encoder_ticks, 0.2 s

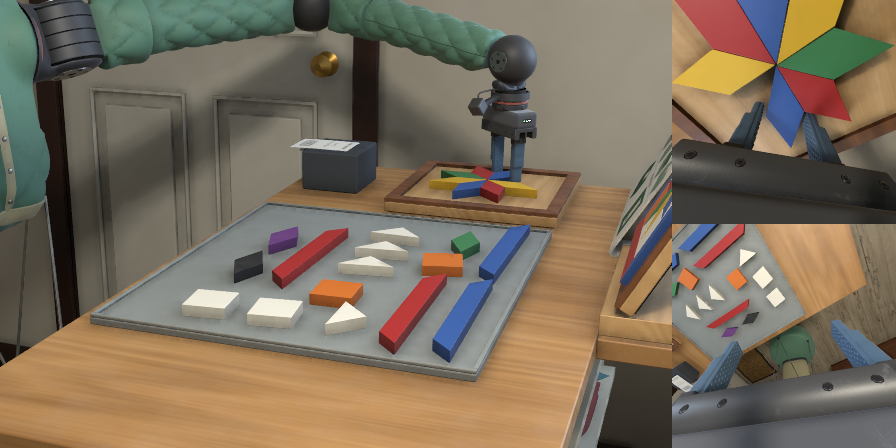R joints 120 30 -91 87 -65 104 -120, 774 -78 448, 0 0 -100, 0 -100 0, 110. L joints 112 76 -120 85 96 -82 -109, 729 737 40, 0 0 -100, -90 44 0, 47. Torso joints 531. Camera 1659 -901 508, -60 74 -29, 77 63 0
3410,2389,1012,3037,1310,3237,682,110,3325,2916,681,3019,3138,1121,812,47,531

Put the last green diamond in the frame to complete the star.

3410,2389,1012,3037,1310,3237,682,110,3329,2917,685,3020,3137,1112,813,54,531
